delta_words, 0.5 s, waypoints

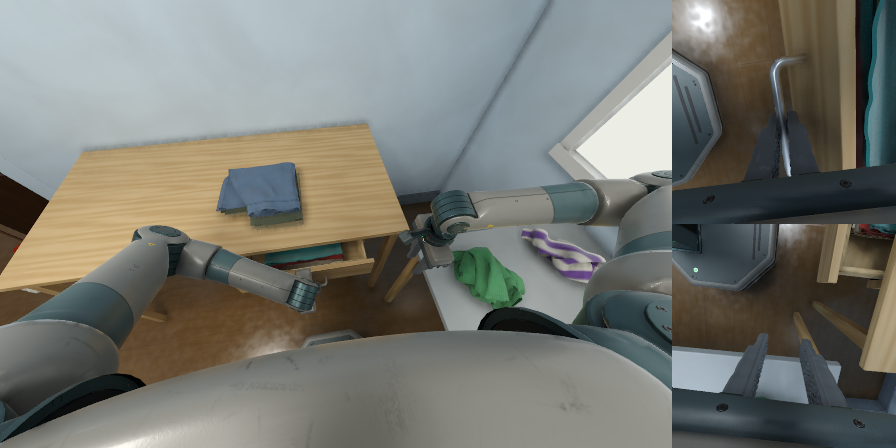R 233 624 262, 0 100 0, -12 0 99, 41. L -102 820 249, -6 93 35, -15 -36 92, 11. Base. Head -9 57. Camera 1525, 0 84 54, 100 0 0

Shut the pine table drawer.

R away 1 tipaway 0 L left 8 away 53 tipaway 4 tipleft 1 close 11 B500500500
